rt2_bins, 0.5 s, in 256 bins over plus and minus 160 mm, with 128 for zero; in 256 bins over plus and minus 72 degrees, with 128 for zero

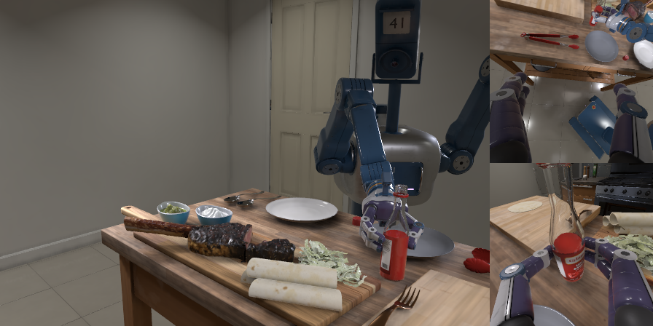R 791 -236 71, 94 -14 -31, -14 -99 0, 38, tips 0 -31 145, 12 24 146, -12 25 146. L 579 196 248, 39 -54 -75, -69 -71 14, 126, tips 0 75 145, 12 -74 147, -12 -74 147. Camera 1523 -513 384, -98 -1 -21, -1 100 0

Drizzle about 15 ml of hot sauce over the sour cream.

0 119 119 147 129 129 123 206 128 128 128 128 128 128 128 128 128 128 128 128 128 128 128 0 128 128 128 128 128 128 128 128 128
